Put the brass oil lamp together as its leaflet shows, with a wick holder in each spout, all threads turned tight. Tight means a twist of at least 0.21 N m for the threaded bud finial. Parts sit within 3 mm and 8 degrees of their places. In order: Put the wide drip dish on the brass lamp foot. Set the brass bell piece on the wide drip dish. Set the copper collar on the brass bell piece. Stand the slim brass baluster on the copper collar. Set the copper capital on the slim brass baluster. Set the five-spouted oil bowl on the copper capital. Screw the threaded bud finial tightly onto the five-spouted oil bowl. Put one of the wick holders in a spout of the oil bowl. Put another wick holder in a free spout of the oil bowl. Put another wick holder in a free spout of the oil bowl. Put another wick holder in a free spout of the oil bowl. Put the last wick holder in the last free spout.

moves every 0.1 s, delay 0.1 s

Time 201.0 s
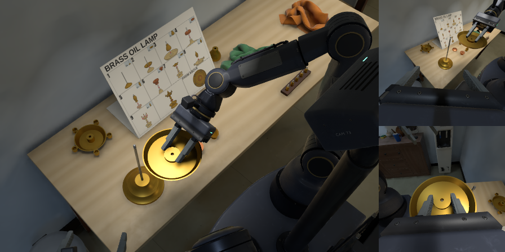C555 R481726382444560443428500570043e583653418 L442716326503554584600500496110e509650294

R476498509
R470498512
R467499514
R466500513499500501500
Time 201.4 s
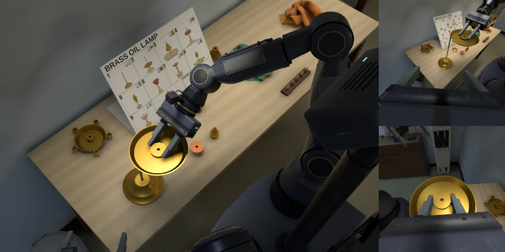C555 R470726387444560443428500570043e574655421 L442716326503554584600500497110e509650294

R468501512
R475501510
R484500507
R490499505
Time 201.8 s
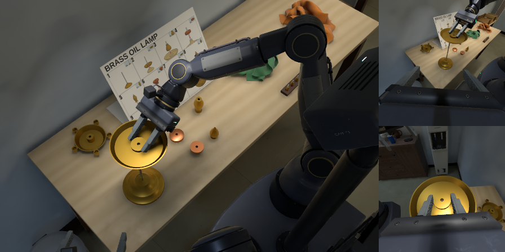C555 R457728391444559442428500570043e562659424 L442716326503554584600500497110e509650294

R495499503
hold
hold
hold
hold
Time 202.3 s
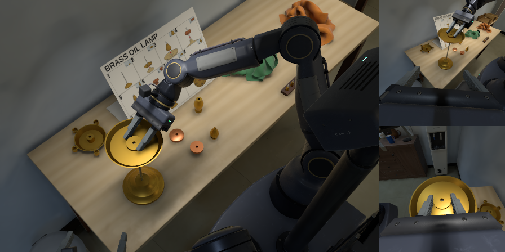C555 R455728392444559442428500570043e559661424 L442716326503554584600500496110e509650294

hold
R502499500
R502502500
R502503500
R502502500
R502502500
